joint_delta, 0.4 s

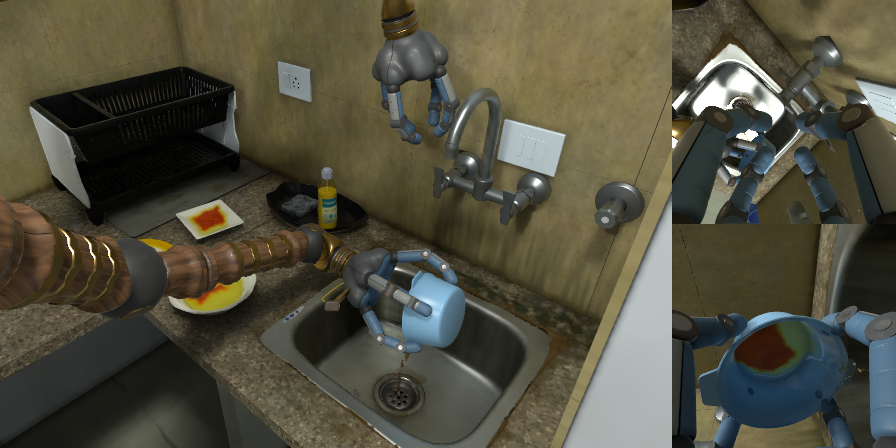R joints -50 43 72 50 52 83 153, 724 -275 966, 9 -99 -11, 70 14 -70, 117, tips 0 -67 178, 66 1 178, 0 69 179, -67 0 179. L joints 4 98 -102 57 -81 67 54, 887 -123 1229, 24 -20 -95, 97 5 23, 43, tips 0 32 179, 31 0 179, 0 -31 179, -31 0 179. Torso joints 503. Camera 125 -584 1589, 62 56 -55, 67 -74 0

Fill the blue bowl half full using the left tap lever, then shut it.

R511497491481487511512485t499507499i484507498m500477497r523507496 L484487495481494490498501t500500500i500500500m500500500r500500500
